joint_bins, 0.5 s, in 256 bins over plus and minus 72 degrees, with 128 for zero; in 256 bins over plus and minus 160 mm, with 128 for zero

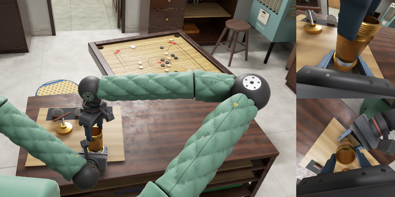R joints -42 122 52 132 110 -79 -160, 553 -264 124, 0 0 -100, -70 71 0, 59. L joints 114 -5 -116 126 33 -86 -51, 551 -263 26, 85 -31 -43, -34 -94 0, 68. Torso joints 488. Camera -200 -154 904, 72 -30 -63, -34 -94 7

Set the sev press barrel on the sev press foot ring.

127 128 127 129 126 130 129 112 128 128 128 128 128 128 128 133 128
